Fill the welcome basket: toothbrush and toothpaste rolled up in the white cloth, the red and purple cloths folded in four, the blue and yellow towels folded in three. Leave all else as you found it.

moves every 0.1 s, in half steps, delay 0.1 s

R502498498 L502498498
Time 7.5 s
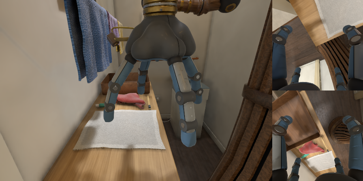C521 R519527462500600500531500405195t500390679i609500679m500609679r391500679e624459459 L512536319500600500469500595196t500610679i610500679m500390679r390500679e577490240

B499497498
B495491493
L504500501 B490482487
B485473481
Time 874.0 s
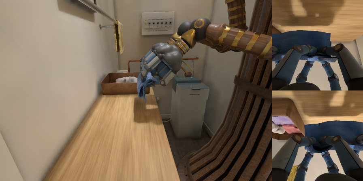C521 R509543433428570500450449430016t500480676i518499676m499516675r483501675e656512468 L509543396428569500549550429020t500520677i519501676m500481676r482499676e636516328

R483494593 L482494590
R483496593 L483496593m500503499r503501499
R483498594 L485498595
R483498596 L484498597t500497499i495499498m500505498r504501498
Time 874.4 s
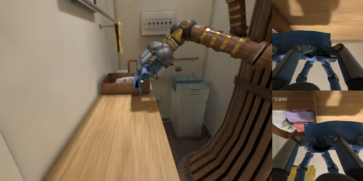C521 R504542456428570501450449430016t500480676i518499676m499516675r483501675e657512470 L505542420428569500549550429020t500520677i519501676m500481676r483499676e623518341

R484498599 L484500599t500495498i493499497m500506497r506501497
R484500599 L484500597502502500500t500494497i491499495m500508496r507501496
R483500596 L483500594t500493497i490499495m501510495r509501496
R482500588 L483500586t500493497i489499494m501511494r510501495
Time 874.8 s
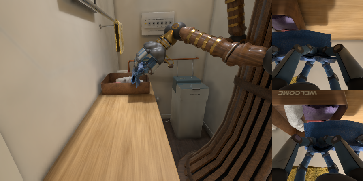C521 R501542476428569500450449430016t500480676i518499676m499516675r483501675e654513471 L501543439428569500548551429016t500518676i517501676m499483675r484498675e609518355

R482500580502500502500 L482500578t500493497
R483500566 L483500564r510502495
R481502553 L479500551502500502500i489498495m502511495
R475502542502502502500 L476504540501500504500t500493497
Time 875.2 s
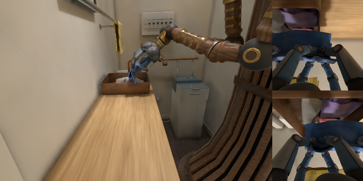C521 R496543491427569500451449430016t500480676i518499676m499516675r483501675e648514472 L496543455427568500548551429015t500517676i516502675m498483675r485497675e600515367

R473506533501502504500 L473508531501502504500i489498494m502511494
R469510531501500506500 L470512527501502504500m502511494r511503495e484492527
R466512528501500506500 L467514524501502506500t500493496i488498493m502512493
R467514524501502506500 L467514520501502506500
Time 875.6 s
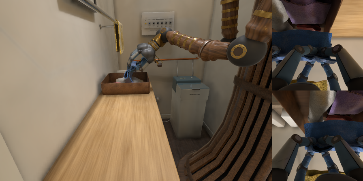C521 R489546499425566500453447430016t500480676i518499676m499516675r483501675e641516472 L489546462424565500546553429014t500517677i516502676m498483676r485497675e595513373

R470514518500502508500 L469516514501500506500t500492496r512503494
R477510512501500506500 L474514507501500506500
R484506507501500504500 L481510502501500504500
R491502502501500504500 L492506498502502502500
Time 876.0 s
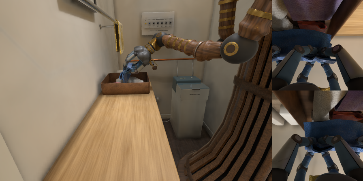C521 R482549502422562501455445430016t500480676i518499676m499516676r483502675e637517472 L483549466422562500544555429014t500516677i516502676m498483676r485497676e592512377

hold
hold
L501498494
hold
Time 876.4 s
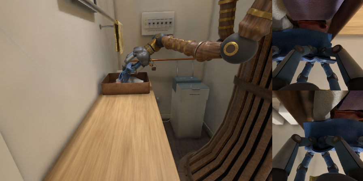C521 R482549502421562501456444430016t500481676i518499676m499516676r483502676e637517472 L483549466422562501543556429014t500516677i516502676m498483676r485497676e592512376

hold
hold
R502498498
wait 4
R491498496501500504500 L491498496499500506500
R481498494500500508500 L478498498500500510500
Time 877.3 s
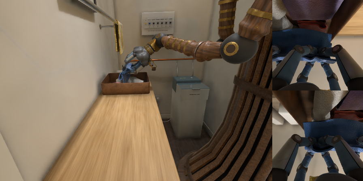C521 R482549502421561501456444430016t500481676i518499676m499516676r483502676e637517472 L482549466421562501543556429014t500516677i516502676m498483676r485497676e592512376

R471500492500500512500 L470500498502500513500
R465500491501500515500 L464498499501500515500
R465500493501500515500 L462498498499500514500
R466498495500500512500 L464498499500500512500t500494496i490498495m502511494r510503494
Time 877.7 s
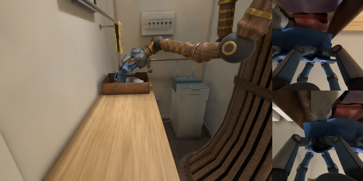C521 R473549501415553501462440429016t500481676i517499676m499516676r483502676e634518472 L473548466415553501537560429014t500516677i515502675m497483676r485497676e589511378

R466498495500502510500 L465502499500500510500t500492496i489498494m503512493r512503493
R466502495500502508500 L465502499500500508500t500494497i491498496m503510495r510503495
R466506497501500506500 L466504497501500506500t500498499i497498499m503505498r504503498
R466506497501500506500 L468508498501500506500t500499500i498498500m503503499r503503499
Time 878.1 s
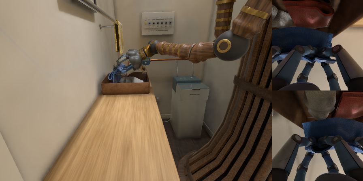C521 R466549501412548501465438430016t500481676i517499676m499516676r483502676e628518471 L466549466412548500533562429014t500517677i515502676m497483676r484497676e586509380

R474508497 L472508498t500498499
R482508498500500502500 L482508498i496498498m503505498r505503498
R492508498 L493508496i497498498r505503498
R496510497 L498510498
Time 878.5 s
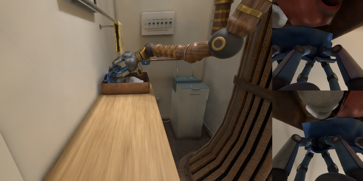C521 R460552501411546501467437430016t500481676i517499676m499516676r483502676e623519471 L460552466411546500532563429016t500518677i516502676m498482677r484497677e583508382

R498510498500500498500 L498510498500502498500
R500510498501500496500 L498510498
R500510498501500496500 L500508498501500496500
R500506498501498496500 L502506498
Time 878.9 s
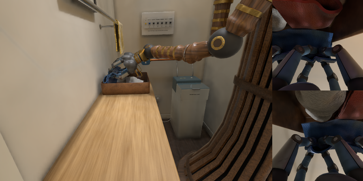C521 R460555501412547501465438430016t500481676i517499676m499516676r483502676e622519471 L459555466412547501532562429016t500518677i516502676m498483677r484497677e582507382

R502502498 L502502498500500498500
R502498498500500500500
hold
hold
